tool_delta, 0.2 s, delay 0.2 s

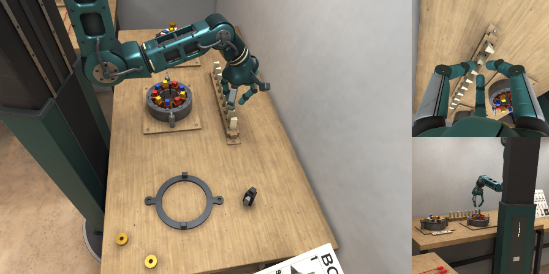R 114 550 579, 0 100 0, -99 0 -16, 25, tips 0 -21 152, 18 11 152, -18 10 152. Base. Camera 665, 4 78 62, 100 -5 0

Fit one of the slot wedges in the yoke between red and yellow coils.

R500503525499500500501t500501499i500500500m500500500 B500500500
